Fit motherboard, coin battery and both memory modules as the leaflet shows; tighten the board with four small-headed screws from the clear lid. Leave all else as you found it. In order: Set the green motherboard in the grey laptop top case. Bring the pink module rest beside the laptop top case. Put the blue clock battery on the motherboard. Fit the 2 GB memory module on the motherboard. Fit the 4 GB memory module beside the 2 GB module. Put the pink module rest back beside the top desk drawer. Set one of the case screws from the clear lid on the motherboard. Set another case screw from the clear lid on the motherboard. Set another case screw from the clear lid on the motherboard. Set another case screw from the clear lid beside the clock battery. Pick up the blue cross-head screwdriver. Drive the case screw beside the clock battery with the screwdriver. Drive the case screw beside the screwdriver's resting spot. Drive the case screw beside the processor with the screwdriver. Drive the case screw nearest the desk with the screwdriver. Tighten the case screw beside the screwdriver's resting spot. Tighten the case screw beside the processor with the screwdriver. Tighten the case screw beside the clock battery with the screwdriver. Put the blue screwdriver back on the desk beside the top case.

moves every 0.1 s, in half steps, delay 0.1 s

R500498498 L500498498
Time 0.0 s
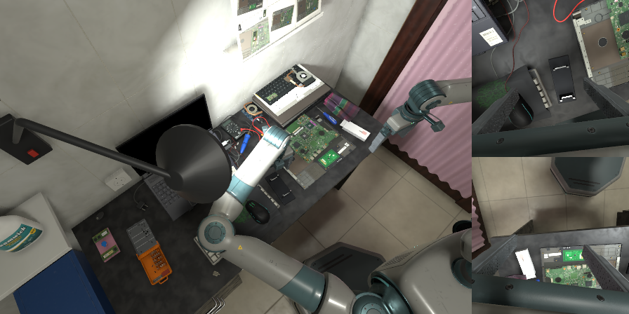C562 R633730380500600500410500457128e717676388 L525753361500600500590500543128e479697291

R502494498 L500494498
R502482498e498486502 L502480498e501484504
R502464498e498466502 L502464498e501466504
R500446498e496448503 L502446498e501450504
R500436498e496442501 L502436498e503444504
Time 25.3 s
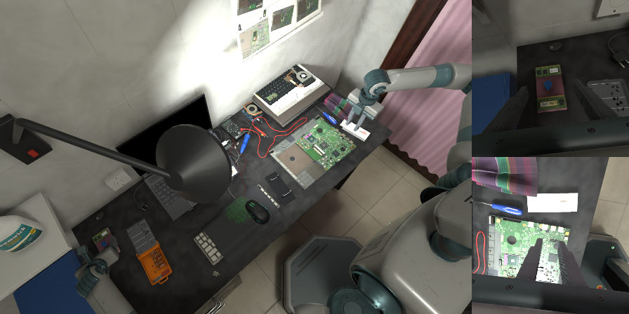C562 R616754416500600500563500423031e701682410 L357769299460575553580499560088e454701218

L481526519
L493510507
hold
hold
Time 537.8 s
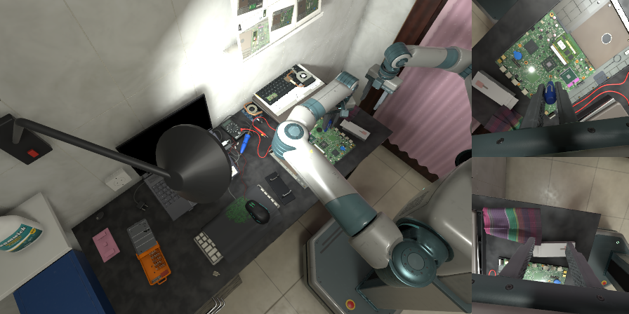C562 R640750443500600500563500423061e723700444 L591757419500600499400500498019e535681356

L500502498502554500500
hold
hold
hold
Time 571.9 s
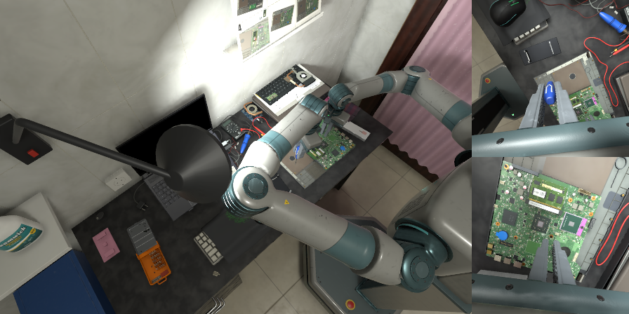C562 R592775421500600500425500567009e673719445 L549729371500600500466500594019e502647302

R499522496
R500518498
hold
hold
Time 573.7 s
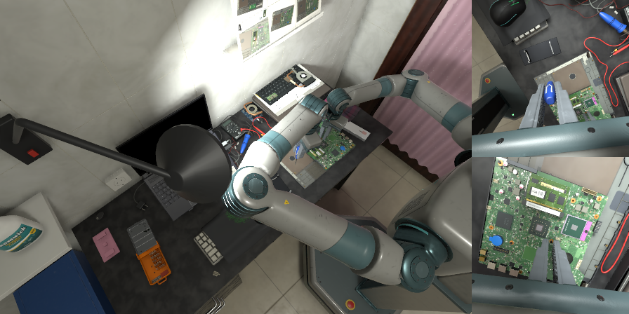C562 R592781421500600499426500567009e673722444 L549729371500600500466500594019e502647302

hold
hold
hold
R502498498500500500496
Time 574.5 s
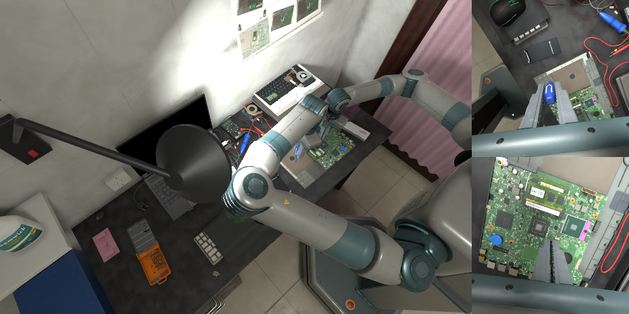C562 R592781421500600499426500567004e673722444 L549729371500600500466500594019e502647302

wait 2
R502498498500500500504
Re496492503
hold
R500496498
hold
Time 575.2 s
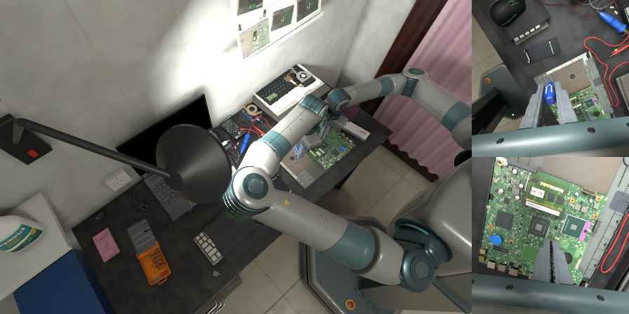C562 R592781421500600499426500567004e673721444 L549729371500600500466500594019e502647302

hold
hold
R502496500502500500509
R502498500
hold
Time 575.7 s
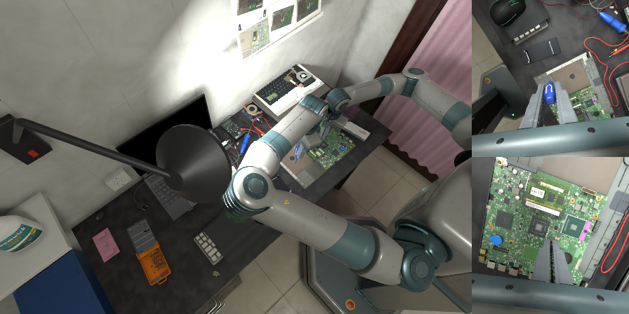C562 R592781421500600499426500567004e673721444 L549729371500600500466500594019e502647302

R502498498500500500510
R502498498500500500505
R502498498500500500497
hold
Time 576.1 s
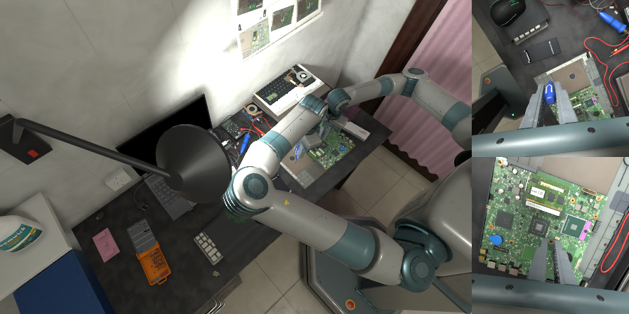C562 R592781421500600500425500567009e673721444 L549729371500600500466500594019e502647302

hold
R500500500500500502497
hold
hold
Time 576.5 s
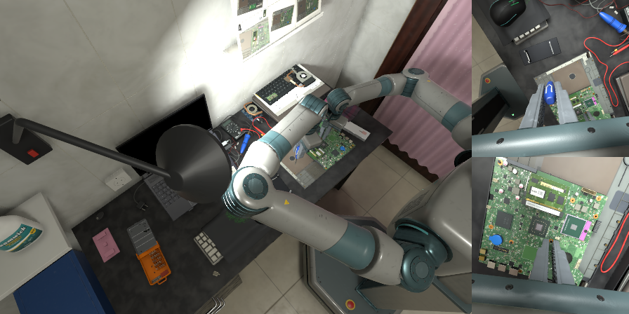C562 R592781421500600500426500567007e673721444 L549729371500600500466500594019e502647302

R502498498500500500503
hold
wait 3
R500494498
R500490498
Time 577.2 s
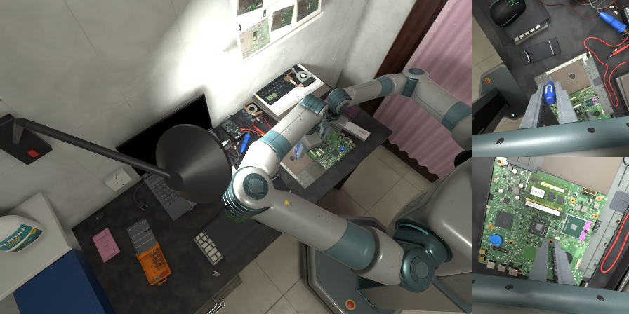C562 R592781421499600500426500567009e673721444 L549729371500600500466500594019e502647302

R502480500
R502472500
R502468500
R500468498
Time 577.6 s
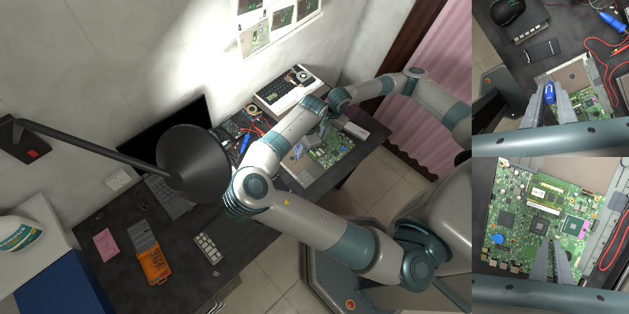C562 R592779421500600500425500567009e673720445 L549729371500600500466500594019e502647302

hold
hold
hold
R502498500
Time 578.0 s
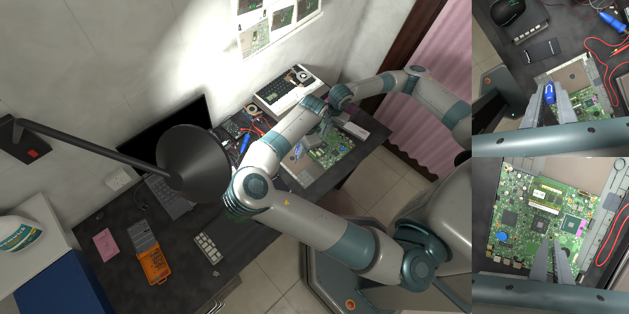C562 R592775421499600500426500567009e673718445 L549729371500600500466500594019e502647302

hold
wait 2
R504492499500488500500
R510486500500474500507
R519474503500450500500
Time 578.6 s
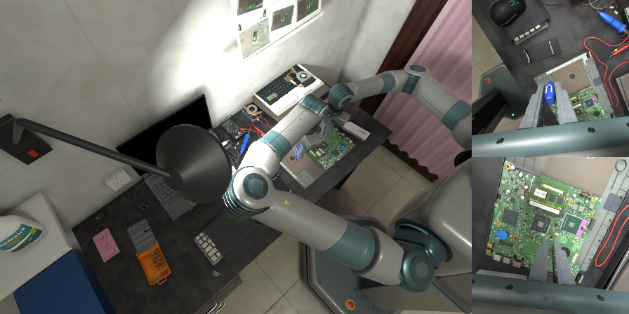C562 R592774421500600500423500564010e673718445 L549729371500600500466500594019e502647302

R527466505500430500506
R532458509500416500500
R534454508500408500506
R536454508500406500500
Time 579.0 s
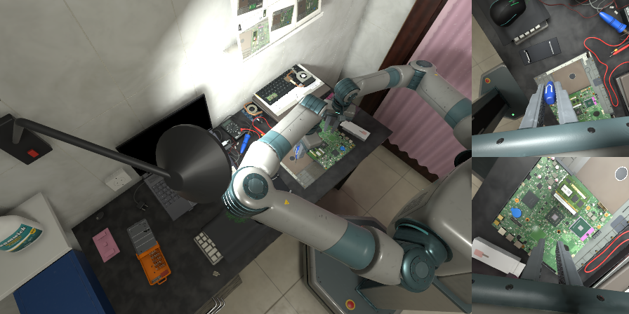C562 R597768422500600500403500525028e677714447 L549729371500600500466500594019e502647302

R536452508500404500506e530458511
R536454508500404498500
R534454508500404500506
R532458507498408502500
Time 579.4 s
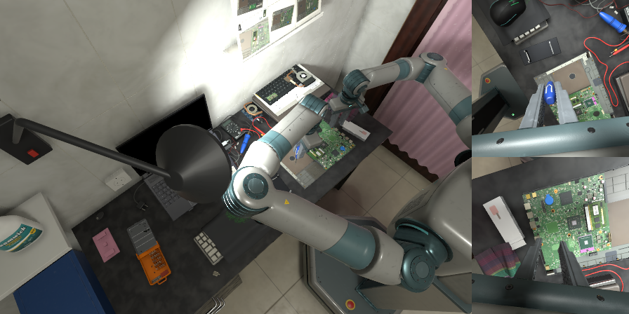C562 R603760424500600500406500466040e682706449 L549729371500600500466500594019e502647302

R527460503493412509500 L502498500
R518470499488420522500 L509500507
R507478495482426536505 L519502515
R498488490478434548500 L538508530
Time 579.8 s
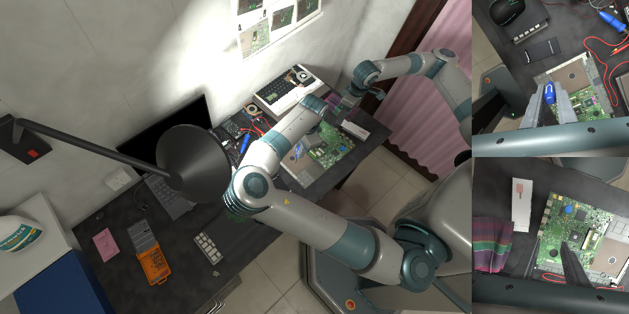C562 R607754425492599493437490423045e691703450 L550729372500600500466500594019e502647303

R492490487475440557500 L555512547
R490490488476444563500 L569516559
R490488488481446566506 L576516566
R489486486486450569500 L579516570
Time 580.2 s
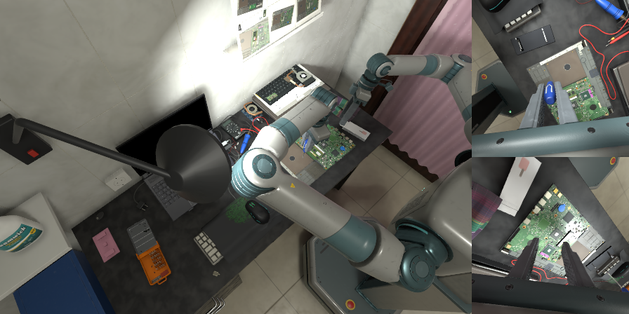C562 R606752423466589471479463410051e710708446 L560731381500600500466500594019e507647314

R491486485488452573500 L581518569e560506591
R492484487493456576500e572542461 L581518567
R492482489495462580505e560546461 L579518568
R492480491498468582500 L579518568
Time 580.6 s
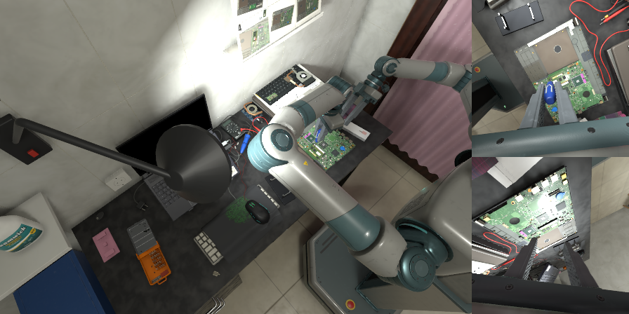C562 R604750421442565451525457413056e725715440 L574735394500600500466500594019e517648330

R495482493500472583504 L579518568
R495480493504478584500 L576516566
R497480492504482584500 L571516561
R499482492504488572500 L557512547
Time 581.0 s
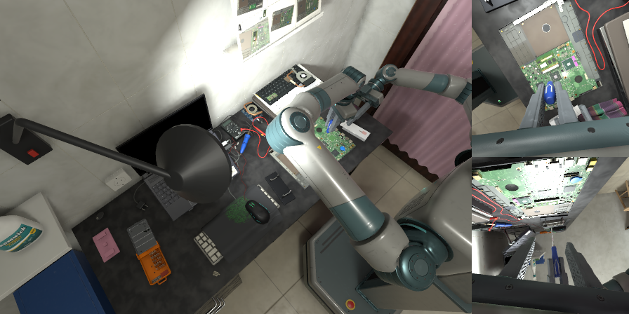C562 R603747420426531440556479420060e733726432 L588738406500600500466500594019e530651345

R499486494504492556500 L540508532
R499490494504498534500 L519502517
hold
hold
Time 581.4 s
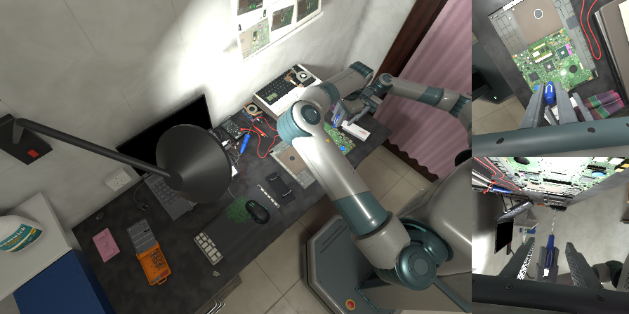C562 R603745419423508437563500422060e732740425 L595740412500600500466500594019e538654352

hold
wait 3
R497498496
hold
hold
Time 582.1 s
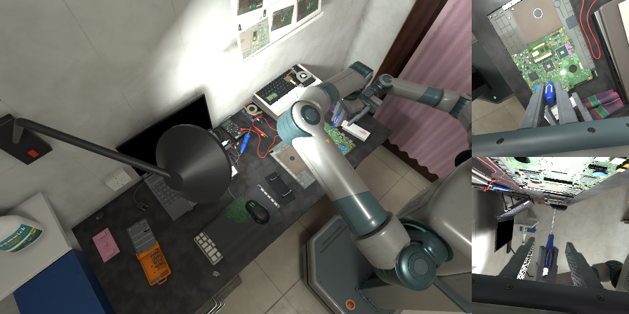C562 R603745419422508437563500422060e732741425 L595740412500600500466500594019e538654352

hold
L499498496500512500500
L499498496500526500500
L499498496500548500500e496512503
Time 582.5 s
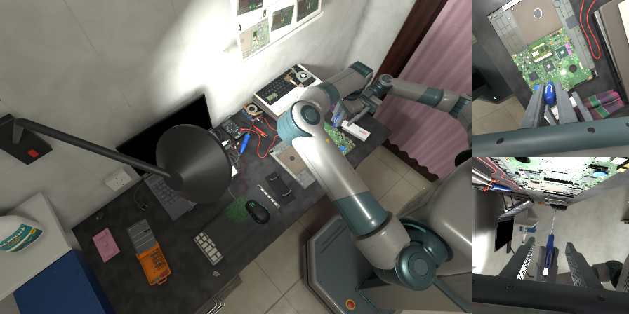C562 R603745419422508437563500422060e732741425 L595740412500600500468500595019e538654352

L499498496500566500500
L500498498500580500500
L498498498500586500500e494520503
L500498498500590500500
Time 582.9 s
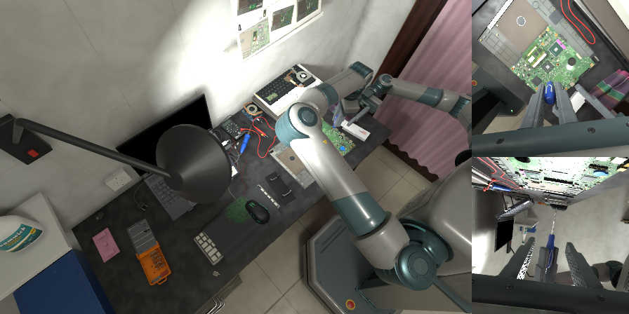C562 R603745419422508437563500422060e732741425 L595740412500600500505500600019e536656352

L499498496500590500500
L499498496500590500500
L500496498500590500500
L499498496500588500500e499518504
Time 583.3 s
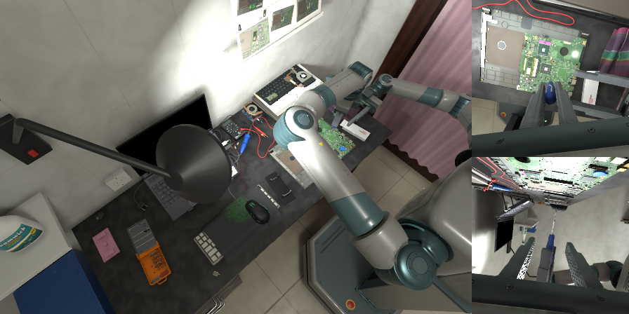C562 R603745419422508437563500422060e732741425 L595740412500600500557500582019e535660352

L502498498500582500500
L500498498500566500500
L500498498500546500500
L499498496500526500500
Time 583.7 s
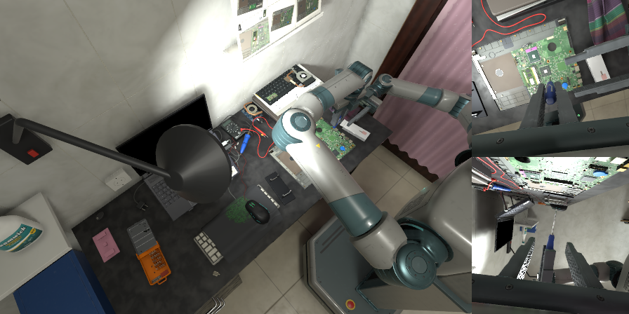C562 R603745419422508437563500422060e732741425 L595740412500600500590500544019e534663353

hold
hold
hold
L502498498500510500500
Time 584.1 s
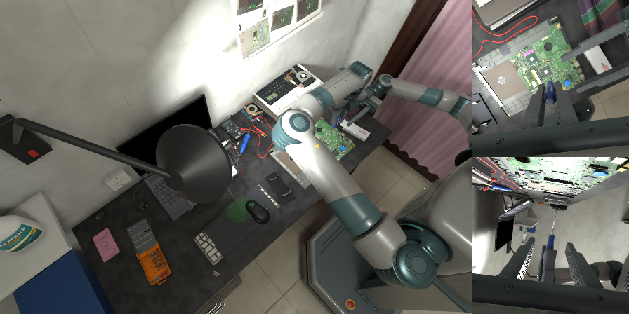C562 R603745419422508437563500422060e732741425 L595740412500600500594500533019e534663353

L502498498500524500500
L500498498500548500500
L499498496502566500500e498510502
L497498496502580500500
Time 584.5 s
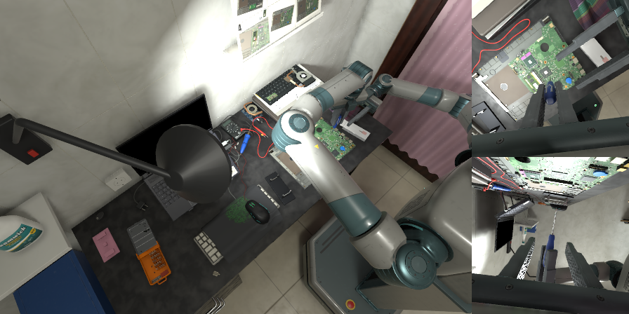C562 R603745419422508437563500422060e732741425 L595740412500600500599500514019e534665353

L499498496500586500500
L500498498500590500500
L502498498500590500500
L500498498500590500500e503510504
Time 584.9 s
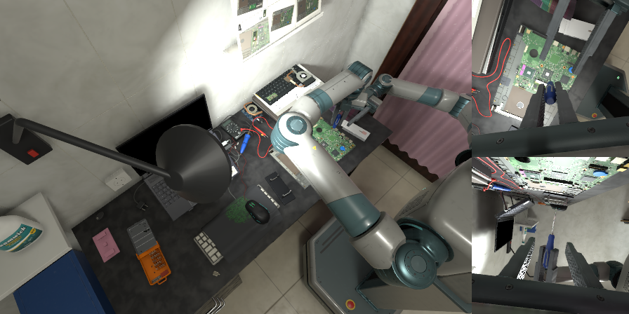C562 R603745419422508437563500422060e732740425 L595740412501600500592499461019e533667353

L499498496500590500500
L500498498500588500500
L500498498500582500500
L500498498500566500500
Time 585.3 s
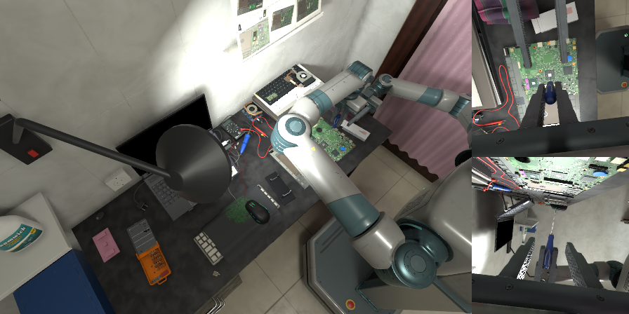C562 R603745419422508437563500422060e732741425 L595740412500600499558499418019e533669353

L499498496500546500500
L501498496502526500500
hold
hold
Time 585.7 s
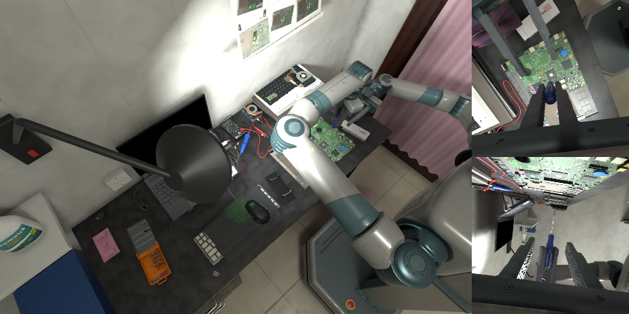C562 R603745419422508437563500422060e732741425 L595740412500600499534499406019e533671354

hold
R511496506
R525496518
R542496531507498493500 L498500500500502500500
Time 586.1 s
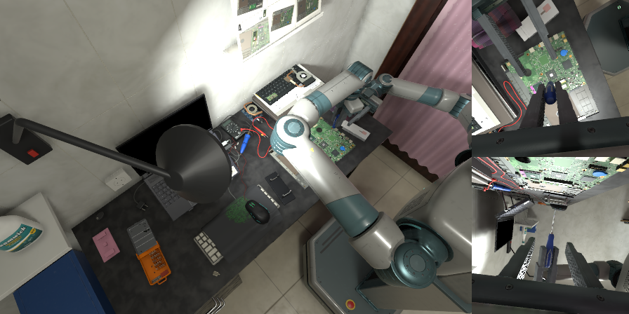C562 R604745420422508437563500422060e732740425 L595740412500600500533500406019e533671354

R553500536513498483500e529446515 L495506507500506500500
R550502534524500472500 L487520520500514500500
R545508527530500462500 L483534531500520500500
R540510522537500455500 L481542532500522500500
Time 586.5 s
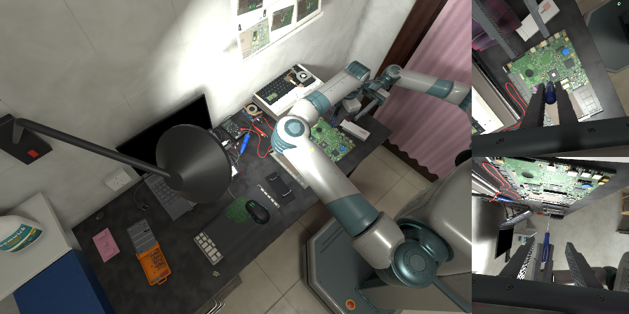C562 R613745426424522438563500422060e738732427 L594742415500600499528499404019e533672354

R538512520539498453500 L484540525502518500500
R540512520540500450500 L490526514
R540510522540500450500
R543508523540500450500
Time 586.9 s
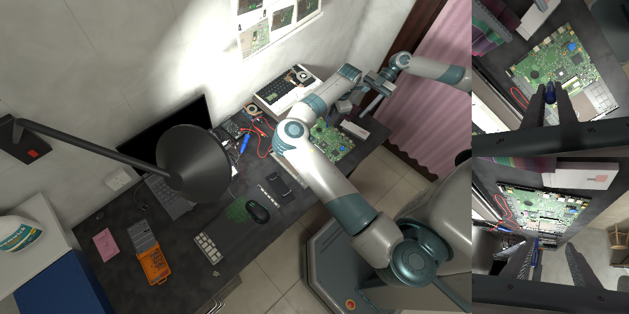C562 R620748430436557448563500423060e740718431 L591749419501600499518499402019e535678356

R543508525540500450500
R543508525540500450500
R543506525540500450500
R543502525540498450500
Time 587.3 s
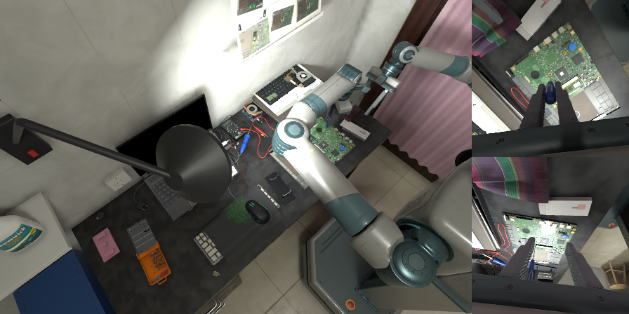C562 R628750435458584465563500423060e737711436 L591749419500600500518500402019e535678356

R545500527540498450500 L500498498
R545500527539498453500
R543498523537500455500e444482528
R533498517528500465500e453482522 Le505494505
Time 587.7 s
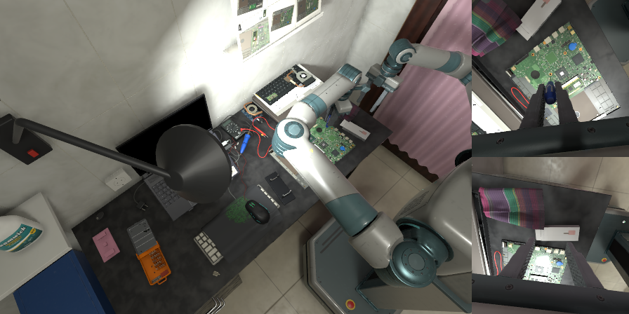C562 R636750441485598488563500423060e728708441 L591749419500600500518500402019e535678356

R522496512520500474500e464482516
R513496506512500486500
hold
hold
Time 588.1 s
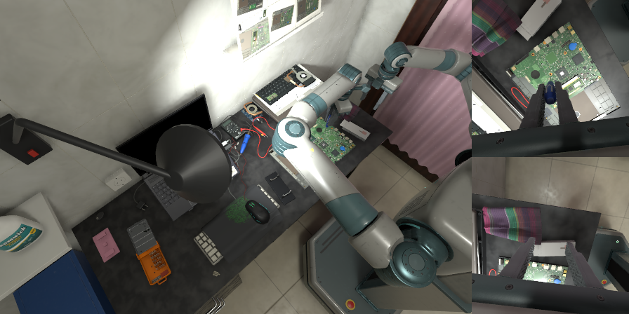C562 R639750443500600500563500422060e722704444 L591749420500600500518500402019e535677356

hold
L499498496500490500500
L499498496500474500500
L499498496500450500500
L500498498500430500500
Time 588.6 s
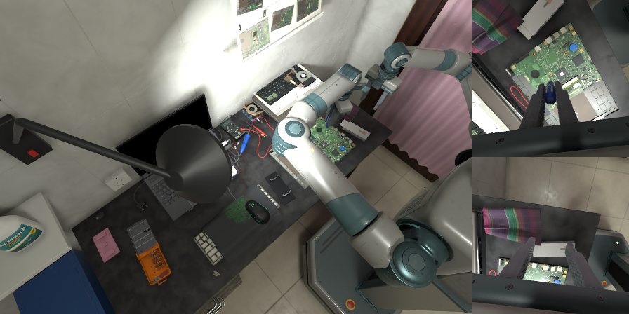C562 R640750443500600500563500422060e721704444 L591749419500600500524500403019e535677356

L498500498500416500500
L497500496500410500500e505494503
L497500496500406500500
L499498496500406500500
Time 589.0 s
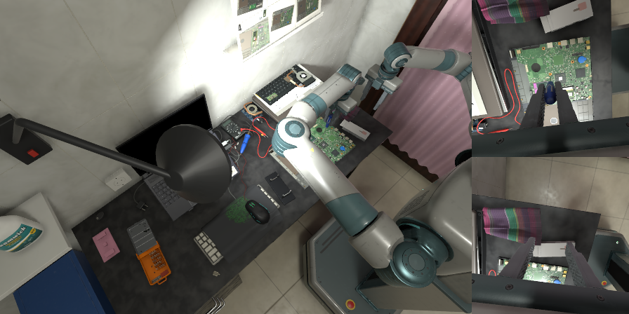C562 R640750443500600500563500422060e721704444 L591749419500600500567500426019e535676355

L499498496500406500500
L497500496500406500500e505494503
L497500496500404500500
L497500496500404500500
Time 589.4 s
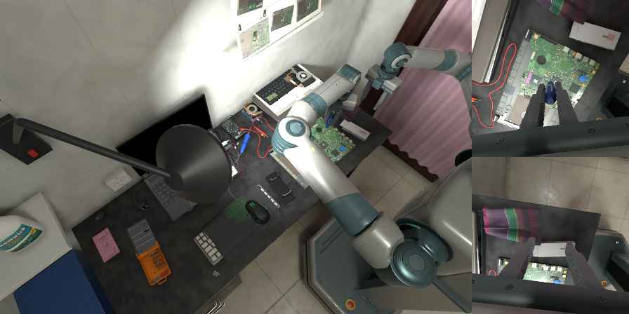C562 R640750443500600500563500422060e721704444 L591750419500600500597500475019e535675355

L499498496500404500500e502492500
L499498496500404500500
L500500498500404500500
L499500496500406500500e504490501
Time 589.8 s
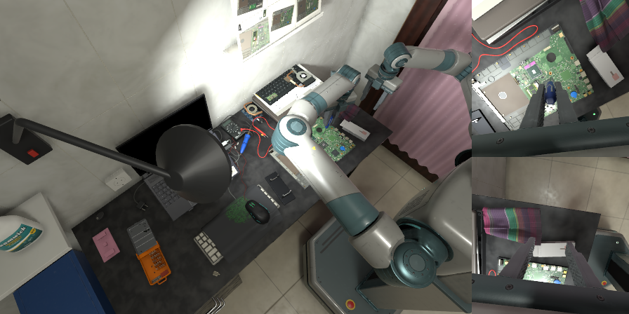C562 R640750443500600500563500422060e721704444 L591750419500600500594500535019e535673355

L497500496500406500500
L497498496502406500500
L497500496502404500500
L497500496500404500500
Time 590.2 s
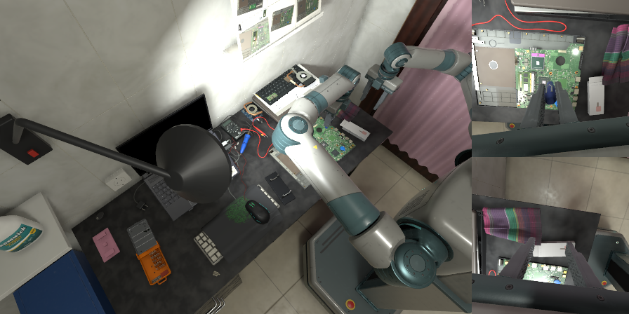C562 R640750443500600500563500422060e721704444 L590750419500600500558500581019e535671355

L497500496500408500500e507490503
L500500498500414500500
L500498498500432500500
L500498498500452500500
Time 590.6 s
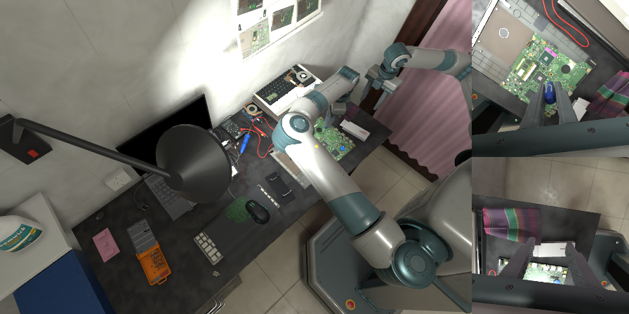C562 R639750443500600500563500422060e721704444 L590751419500600500504500600019e535669355

L499498496500474500500
hold
hold
hold
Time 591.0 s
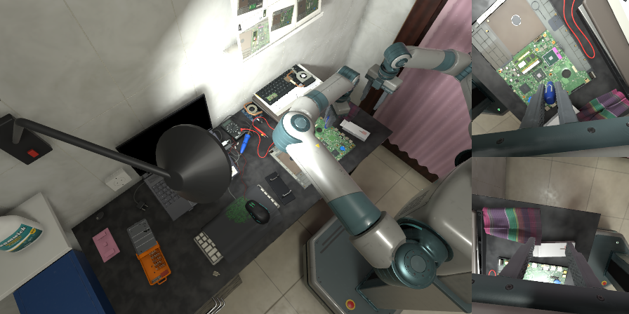C562 R640750443500600500563500422060e721704444 L590751419500600500482500598019e535668355

L500504498
L497512496502498500500
L497522494
L495528495
L497524496
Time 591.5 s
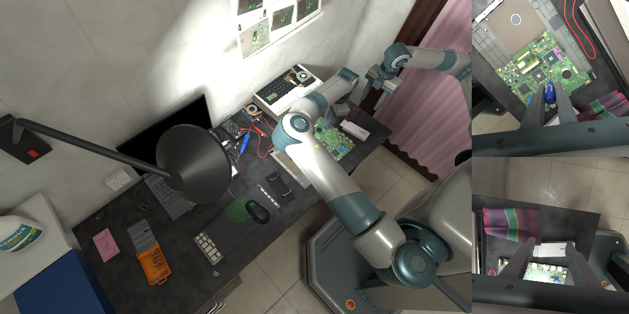C562 R640750443500600500563500422060e721704444 L590753419500600501482500598019e535670355

L497520496
L499512496
L499510496
L500506498
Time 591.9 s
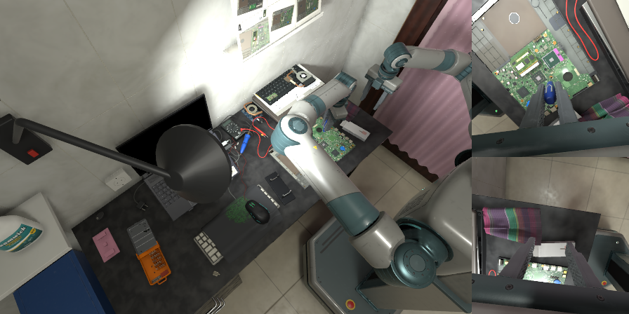C562 R640750443500600500563500422060e721704444 L589757418500600501481499598019e534672355

L500506498
hold
hold
L500492498
L500484498e504488501
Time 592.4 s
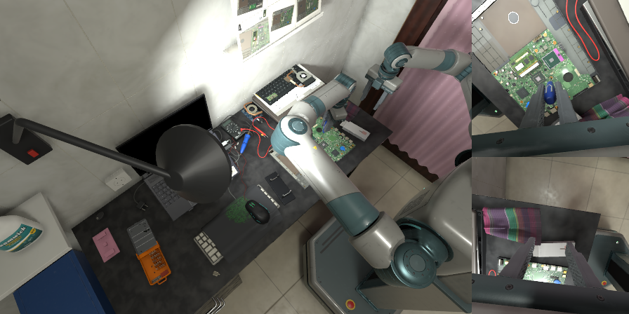C562 R640750443500600500563500422060e721704444 L589758419500600501481499598019e534673355

L500484498
hold
L504496497
L506498501
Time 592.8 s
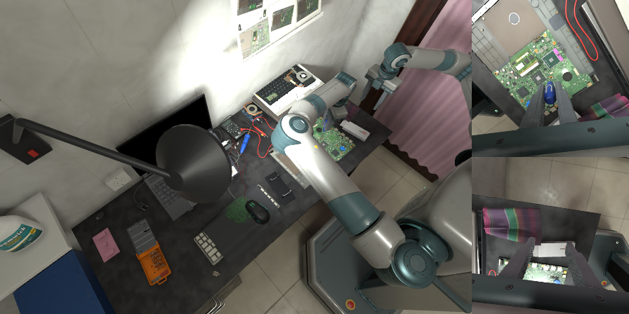C562 R640750443500600500563500422060e721704444 L589757419500600501481499598019e535671355

hold
L504500499
L502500498
hold
